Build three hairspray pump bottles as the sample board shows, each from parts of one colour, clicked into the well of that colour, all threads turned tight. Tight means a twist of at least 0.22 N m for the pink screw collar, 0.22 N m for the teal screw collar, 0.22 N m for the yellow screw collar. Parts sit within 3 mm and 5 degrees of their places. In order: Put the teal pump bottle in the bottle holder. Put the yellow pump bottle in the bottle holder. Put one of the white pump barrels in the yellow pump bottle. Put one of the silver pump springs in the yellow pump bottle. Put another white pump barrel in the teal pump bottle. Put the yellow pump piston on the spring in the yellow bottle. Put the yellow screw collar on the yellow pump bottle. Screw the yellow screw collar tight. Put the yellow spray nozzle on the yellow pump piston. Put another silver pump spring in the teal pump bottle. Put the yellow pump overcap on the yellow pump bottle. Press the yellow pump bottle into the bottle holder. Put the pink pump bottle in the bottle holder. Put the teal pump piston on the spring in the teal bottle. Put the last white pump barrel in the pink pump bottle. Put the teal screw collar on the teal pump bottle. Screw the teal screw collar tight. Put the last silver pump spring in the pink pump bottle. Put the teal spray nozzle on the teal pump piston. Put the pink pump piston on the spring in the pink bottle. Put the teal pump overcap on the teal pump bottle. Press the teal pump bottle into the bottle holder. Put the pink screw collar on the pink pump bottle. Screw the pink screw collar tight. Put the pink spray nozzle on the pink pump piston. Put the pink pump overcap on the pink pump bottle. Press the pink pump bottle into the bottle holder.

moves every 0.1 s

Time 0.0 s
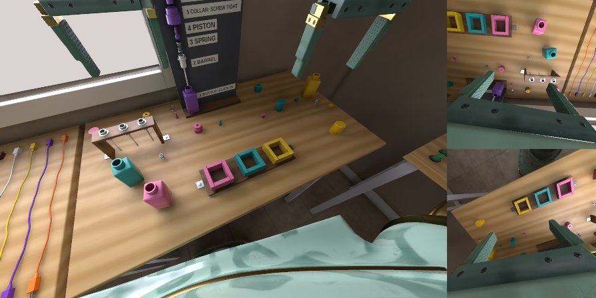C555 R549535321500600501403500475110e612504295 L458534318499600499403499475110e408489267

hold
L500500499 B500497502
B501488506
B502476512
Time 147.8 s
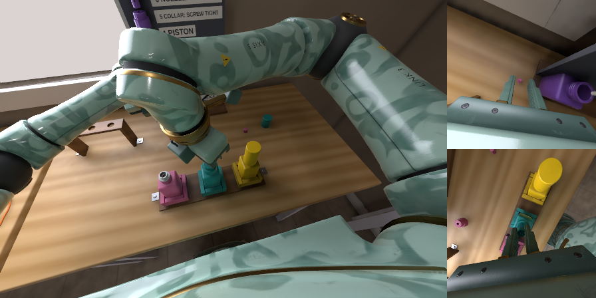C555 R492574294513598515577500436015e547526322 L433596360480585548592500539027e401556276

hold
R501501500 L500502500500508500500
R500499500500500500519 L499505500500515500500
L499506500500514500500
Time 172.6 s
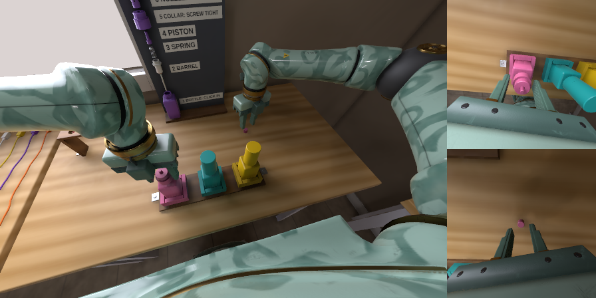C555 R522600347500600500587500549033e588535318 L465582286500600500597500523048e393526274

L500499500500444499500
L500500500500444499500
L501499500499443500500
L501499499499443500500
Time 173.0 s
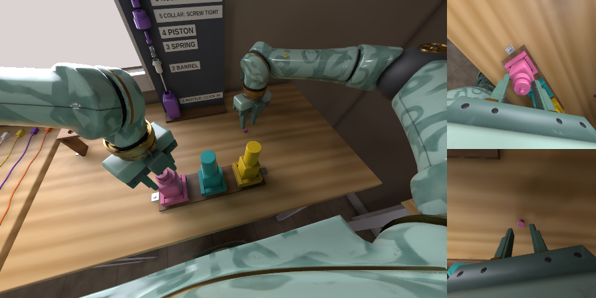C555 R522600347500600500587500549033e588535318 L465581286500600500546500589048e394517273

L500499499500444500500
L500500499500444500500
L500500499499444499500
L500499500499444499500
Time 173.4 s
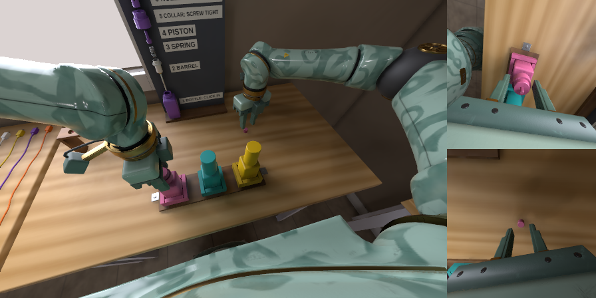C555 R522600347500600500587500549033e588535318 L465582286500600500463500593048e397507271

L500499500500444499500
L501499499500444500500
L501499499499444500500
L500499500499444499500
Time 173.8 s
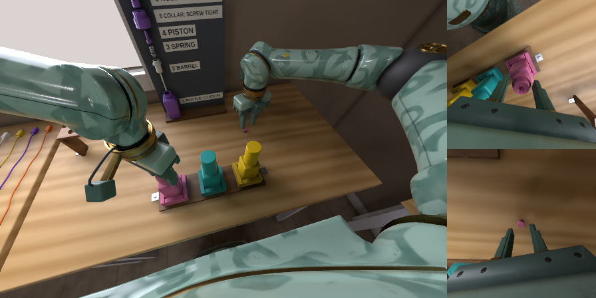C555 R522600347500600500587500549033e588535318 L465581286500600500406500533048e401497269

L500500500500444499500
L500500499500444500500
L500499499499444500500
L501499499499443499500
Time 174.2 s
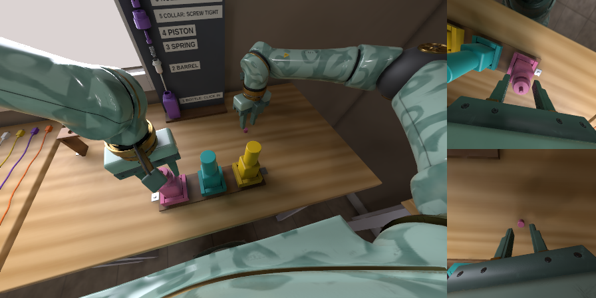C555 R522600347500600500587500549033e588535318 L465581286500600500413500450048e408487265

L500500499500448500500
L500500499500468500500
L500499500500489500500
hold
